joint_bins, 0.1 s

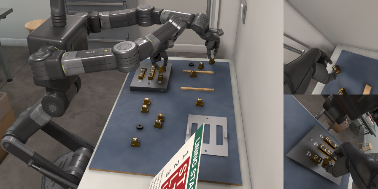R joints 101 -4 -87 56 121 -102 -117, 457 89 959, 16 13 -98, -99 1 -16, 7, tips 16 30 124, 16 59 126, 7 45 63, -10 43 56, -22 42 51. L joints 99 21 -90 49 55 -88 84, 699 274 943, 0 0 -100, -56 -83 1, 17, tips 15 -25 124, 15 -70 126, 7 -43 74, -10 -40 66, -21 -39 60. Torso joints 233. Base. Camera 639 -1216 1670, -18 82 -55, 98 18 -5

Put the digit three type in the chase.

126 128 128 130 126 130 127 0 128 128 128 128 128 128 128 128 128 128 128 128 128 128 128 126 128 128 127 127 130 129 44 128 128 128 128 128 128 128 128 128 128 128 128 128 128 128 128 128 128 128
